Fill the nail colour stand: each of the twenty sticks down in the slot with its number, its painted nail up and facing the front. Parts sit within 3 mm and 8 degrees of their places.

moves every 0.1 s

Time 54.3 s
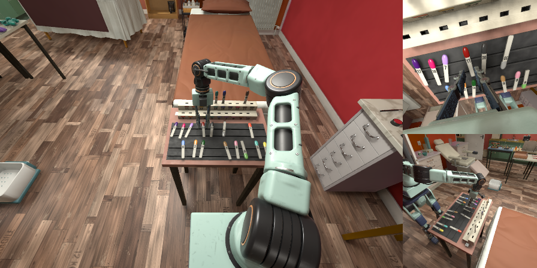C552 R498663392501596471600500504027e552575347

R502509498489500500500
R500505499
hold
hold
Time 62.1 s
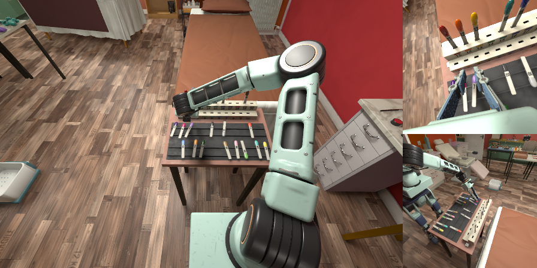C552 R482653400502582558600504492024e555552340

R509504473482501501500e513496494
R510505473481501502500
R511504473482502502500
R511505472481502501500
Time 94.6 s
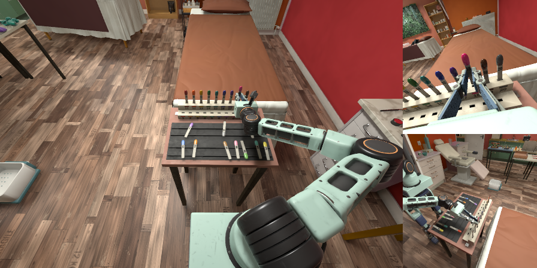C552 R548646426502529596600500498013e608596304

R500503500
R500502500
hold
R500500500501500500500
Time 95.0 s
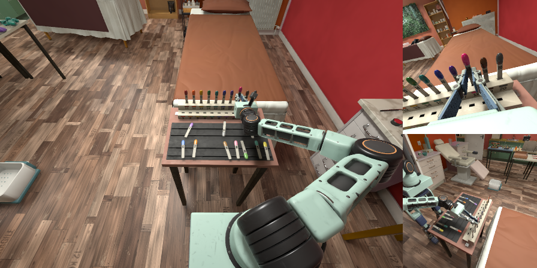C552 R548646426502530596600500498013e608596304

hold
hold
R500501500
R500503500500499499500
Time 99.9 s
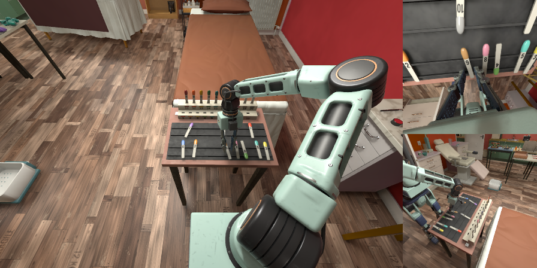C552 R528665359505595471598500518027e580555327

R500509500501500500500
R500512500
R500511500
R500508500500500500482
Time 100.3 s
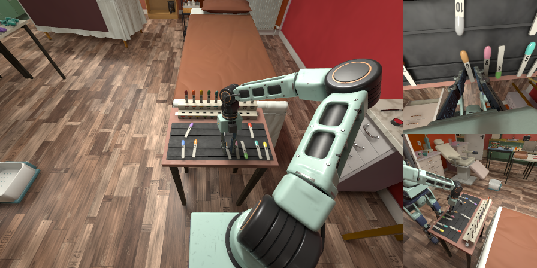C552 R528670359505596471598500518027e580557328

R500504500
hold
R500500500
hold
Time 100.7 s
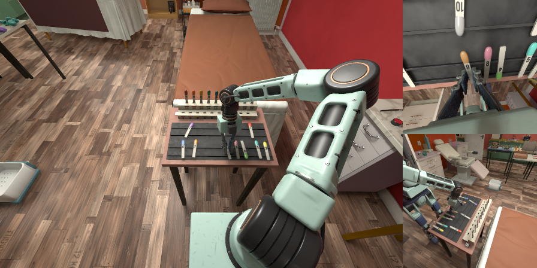C552 R528670359505596471598500518013e580558329

hold
R500495500503500501495e506496494
R501488501507501501500e508487488
R504480505512501501500e510475480
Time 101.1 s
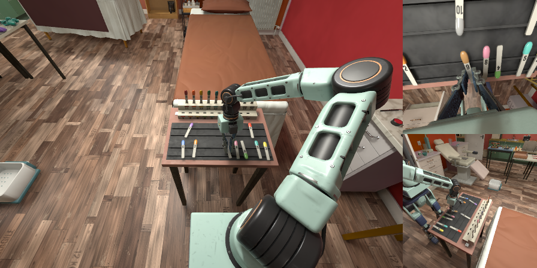C552 R528667359504598478599499517013e582555326

R506476511516501501500e511469473
R509479518518502502500
R511485524519502502500
R513489528519502502500
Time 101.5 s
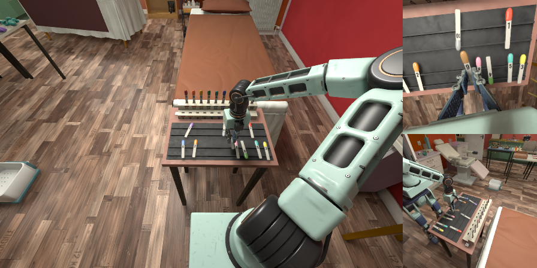C552 R532659368502600506599497514013e586543315

R514490529519502502500
R514491528519502502500e507489482
R513492528519502502500e507492484
R513492528519502502500e507495487
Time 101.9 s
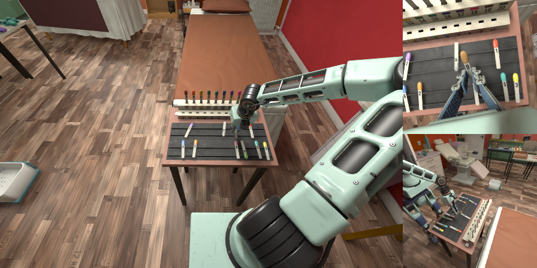C552 R538655381500594533599496510013e588538307

R513492528520502501500e510501488
R513494527520502501500e516511490
R513496526519502502500e524524490
R514496527519502502500e530536490
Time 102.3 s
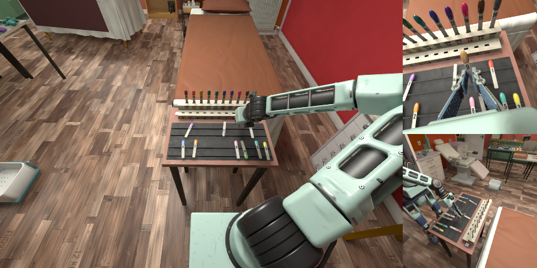C552 R544653392500581558600496506013e595543303

R514496528520502502500
R513497532521502502500
R512498535521502501500
R512499536520502501500
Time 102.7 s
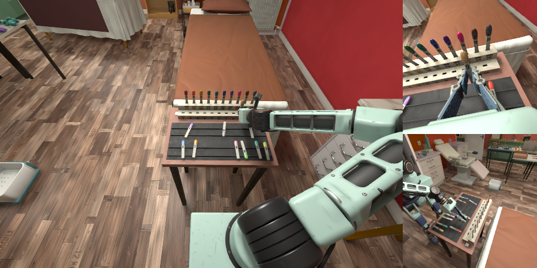C552 R550652406500561579600498502013e607564299

R511500535520502501500
R508503526520502501500
R504506516520502502500
R503508507517502501500
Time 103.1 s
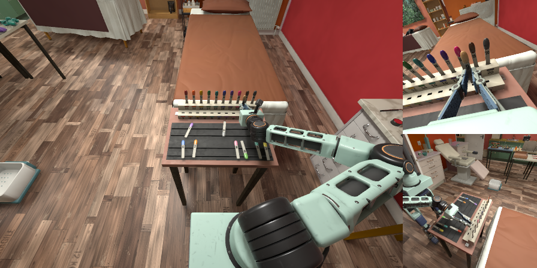C552 R553654415501537593600500499013e612591296

R501508502512501501500
R500507501506501500500
R500506500
R500504500
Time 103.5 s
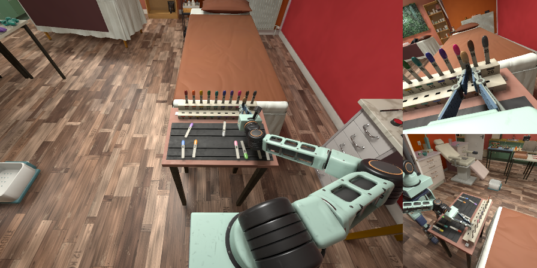C552 R553656416502529596600500497013e612605292

R500502500
R500501500
hold
hold
R500502500
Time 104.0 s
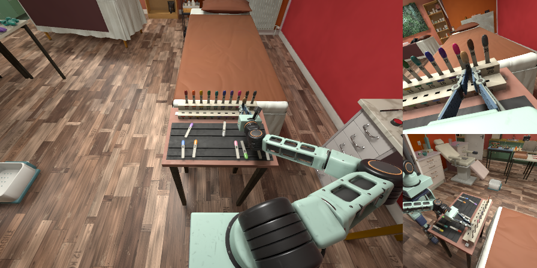C552 R553657416502529596600500497013e612605293

R500504499
R500507499
R500508500
R500510500
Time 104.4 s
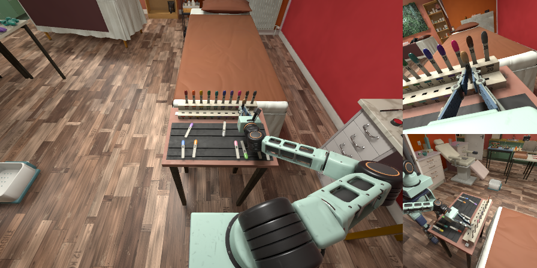C552 R553659415503529596600500497013e611607292

R500511500
R500508500500499500500
R500505500
R500503500
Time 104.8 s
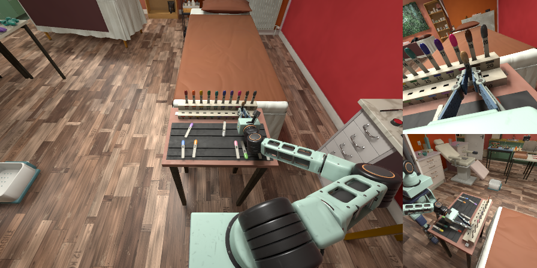C552 R553663415502529596600500498013e611610292

hold
hold
R500500500500500500514
hold
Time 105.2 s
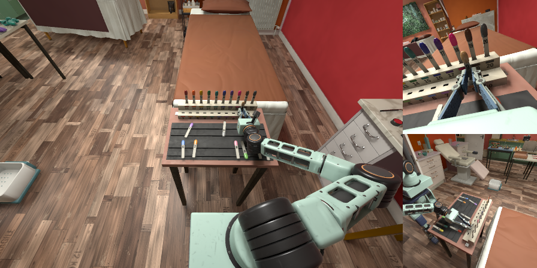C552 R553663415502529596600500498015e611610292

hold
hold
R500499498499500500500
R500498494
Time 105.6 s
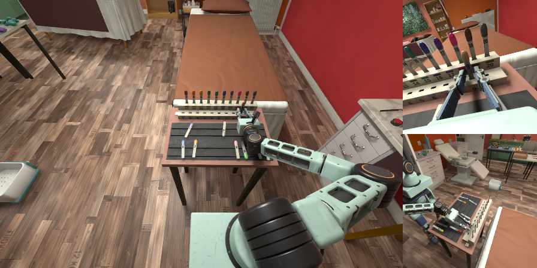C552 R553663415502530595600500498027e611609292

R500496487495500500500
R500493478488499499500
R499493471483498499497
R498496465481498499500
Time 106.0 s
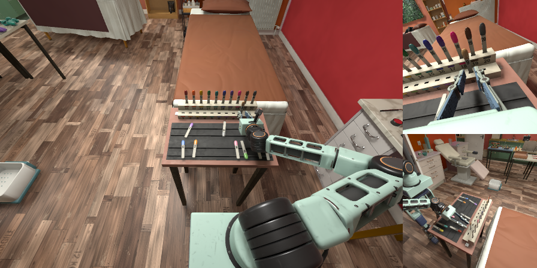C552 R553661406501544590600499500024e614594291

R498499459480498499500
R497500454480498499500
R497501453480498499500
R497501454479498499500
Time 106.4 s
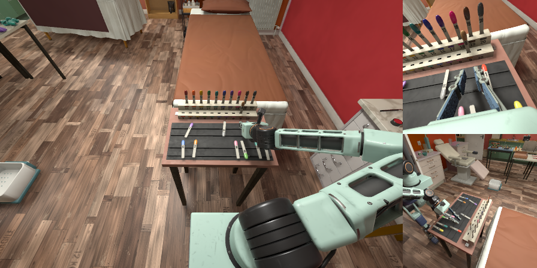C552 R552660388499567574600498503024e612568290

R497502453479498499500
R496503453480498500500
R497506455479498500500
R498509460479498499500e464452511
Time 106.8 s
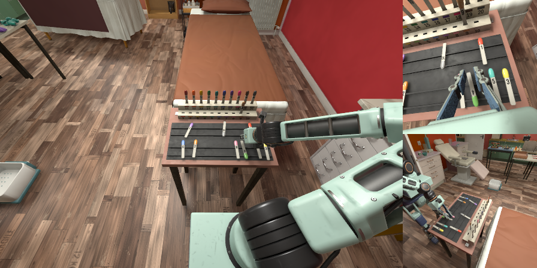C552 R550662368498586551600499506024e601542290

R498510470481498499500
R499510482483499499500
R499506492488499500500
R498503498
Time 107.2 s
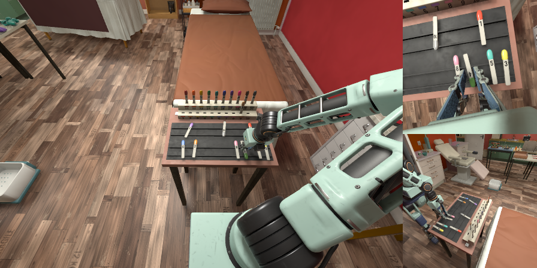C552 R550665359497595530600500509024e588530296

R500502499
hold
hold
hold
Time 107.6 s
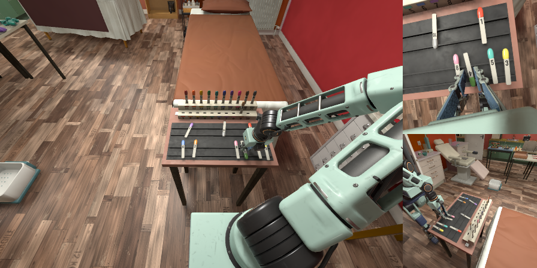C552 R549666359497596529600500509024e588530297

R500506500
R500512501500501499500
R500512501
R500509501500500500485
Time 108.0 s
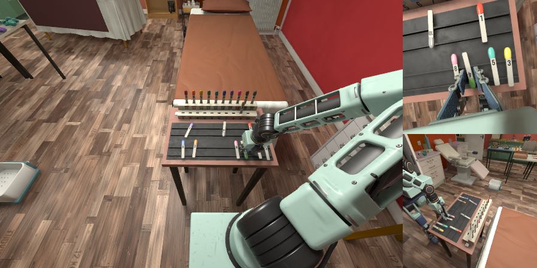C552 R549670359498596529600499508024e590534300

R500506500
hold
hold
hold
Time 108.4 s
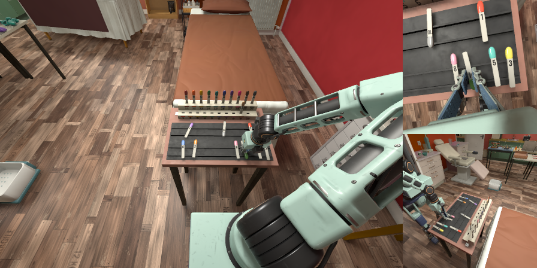C552 R550671359498596529600500509013e591535301

hold
R501496500500498498495
R501491501500495495500
R501485502500491491500
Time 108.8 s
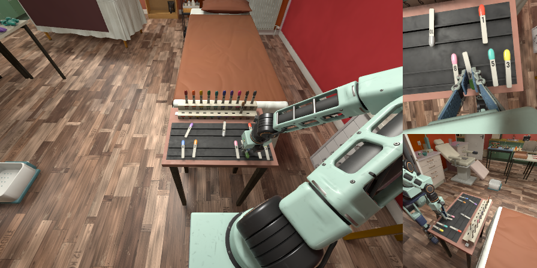C552 R550668359501596529599495514013e589533301

R500481505500488488500
R498485508500487486500e478486510
R495491509501487486500
R494495511501486486500
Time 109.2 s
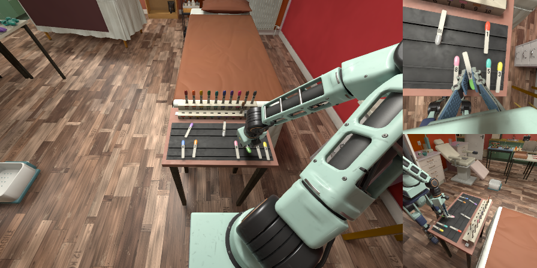C552 R548663362514594531591475532013e579527305

R493496511501486486500
R492497512501487486500
R492497512500487486500
R492496512500486486500
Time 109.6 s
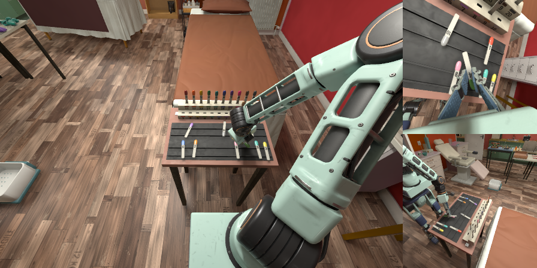C552 R545661368527589536575457550013e570527313

R492495512501486487500
R492494512501487487500
R491494513501487486500e482505515
R490494512501486486500e482506515
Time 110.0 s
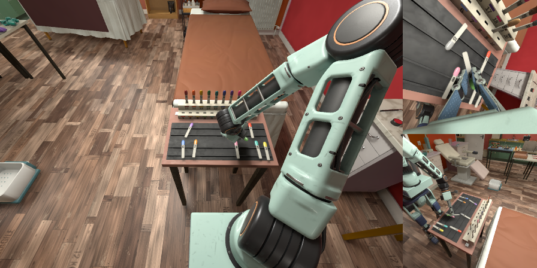C552 R541659373537582543553443563013e562528320

R490494513501486486500
R490494513500487486500
R490494513500487486500
R489494513501486486500
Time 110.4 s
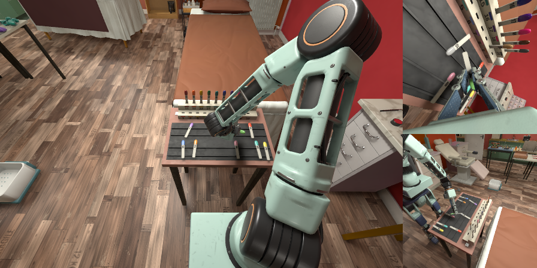C552 R537656378543574552526434571013e553530326

R489494512501486487500
R488495513501486487500
R488495513500487486500
R487495513500486486500
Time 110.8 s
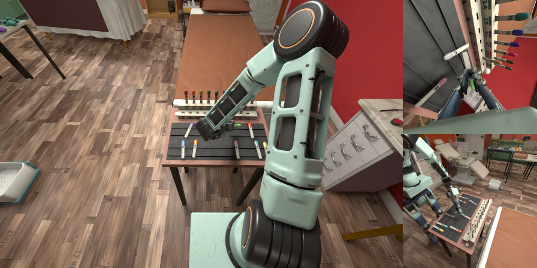C552 R532654384546564562497432573013e544533331

R487495513501486486500e485508509
R487495513501487487500
R487496513501487487500
R486496513501486486500
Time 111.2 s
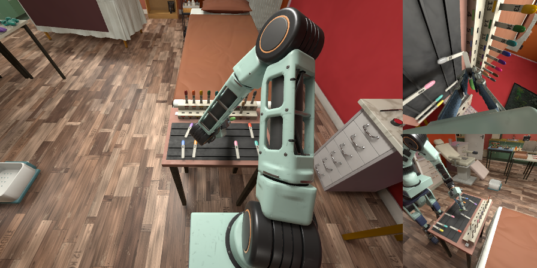C552 R526652390544554572469434569013e537536334

R485496512501486486500
R485497512500487487500
R485497512500486487500
R485496512501486486500
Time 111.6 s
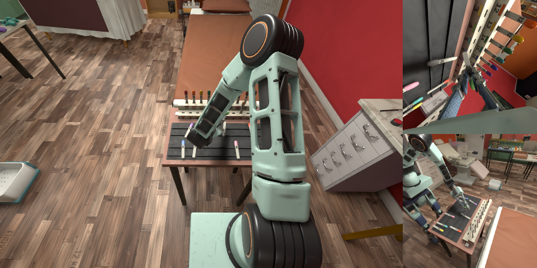C552 R520650395539545580443443559013e530539336

R484497512501486486500
R483498512500486486500
R484497511500486487500
R483497511501486487500
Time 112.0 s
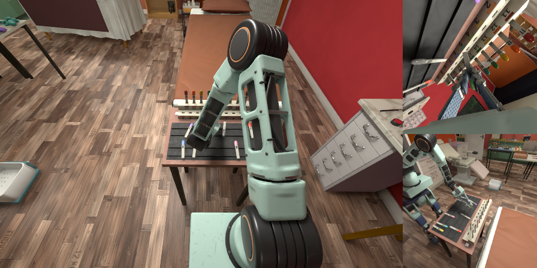C552 R512649400529537588421457544013e523540337

R483498512501487487500
R483498515501486486500e492505502
R483498518500486486500
R486500520500487487500
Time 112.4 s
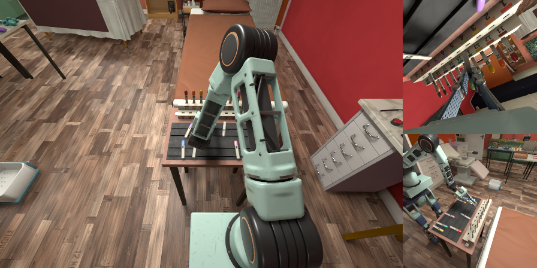C552 R505648408518532593407475526013e519542338

R487500522500487487500
R490502520500486486500
R493504516500486487500
R496506509501489490500
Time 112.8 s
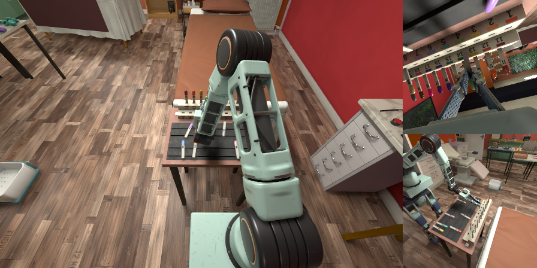C552 R501649416505529596400495507013e517544339

R497507505501492492500
R498507502500496496500
R500505501
R501503500
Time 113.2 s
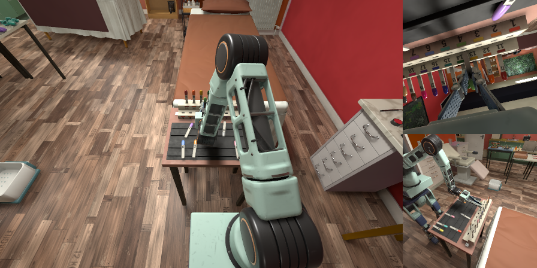C552 R501652416501528596400500502013e517546340

hold
hold
R500500500
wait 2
R499502500
R499504500500500499500
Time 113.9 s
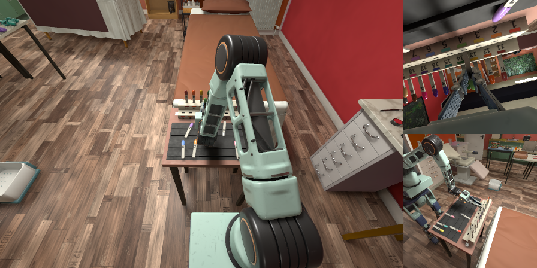C552 R500653416502528596400500502013e517547340

R499507500
R500508500
R500510500
R500510500
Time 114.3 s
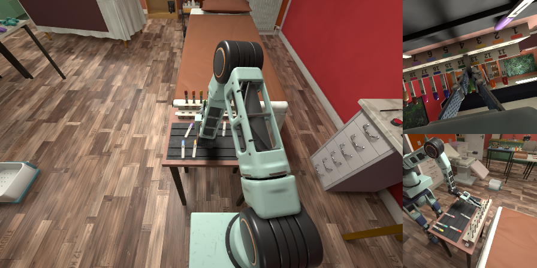C552 R500657417502528596400501502013e516550342

R500508500
R500505500
hold
R500501499
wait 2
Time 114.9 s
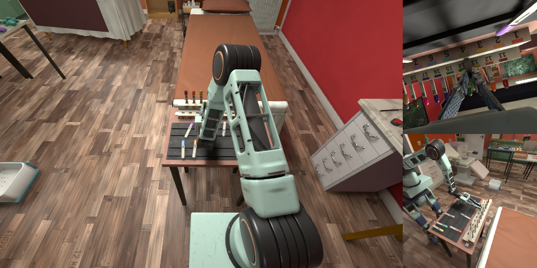C552 R500658416502528596400501502013e515553343

hold
R500501500500500500514
hold
hold
R500499500
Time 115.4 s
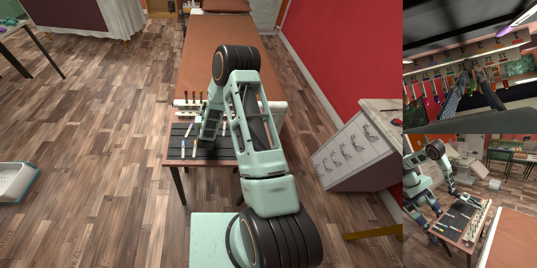C552 R500659416502528596400501502027e515553343

R500499499
R500498496499500500500
R500497492498501501500
R502495485493502501500
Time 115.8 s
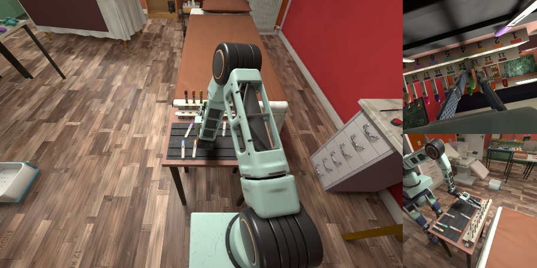C552 R500658415502530596400500502027e515551342

R505494479488502501500
R512496477486502501500
R520500478485503501500
R526503479484503501500
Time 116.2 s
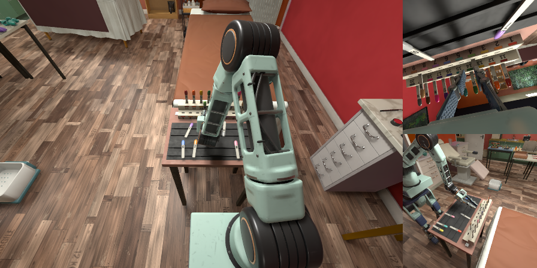C552 R505657405505547588400499506027e520538335

R529505479484503502500e523474483
R531507480485503502500e522478484
R530509481484503501500e518481485
R528511482484504501500e515485487
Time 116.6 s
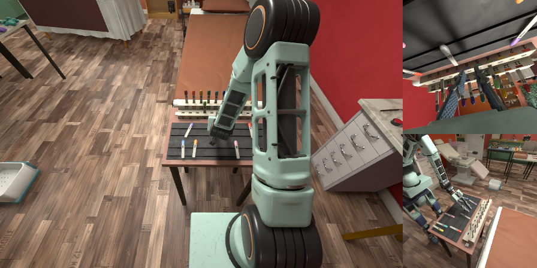C552 R518659396507567574401499510027e529528328

R524512484485504501500
R517512489486503501500
R510510495489502501500
R504506498493501500500
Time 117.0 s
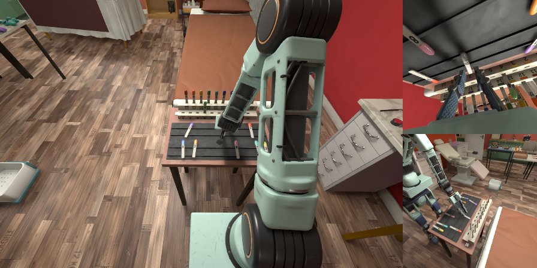C552 R526664392508580559401499515027e531525325

R501503500
R500501500
hold
hold
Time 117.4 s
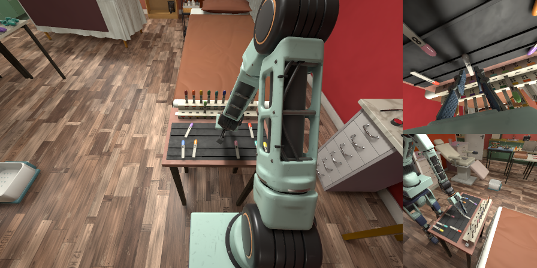C552 R526665391508582557401500515027e530525325

R500506500
R500512500
R500512501
R500509501500500500482
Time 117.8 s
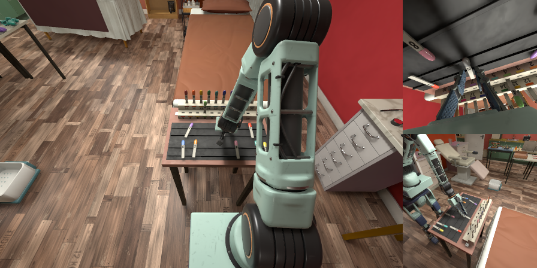C552 R526669391509582557401500515027e531528328

R500505500
R500503500
hold
hold
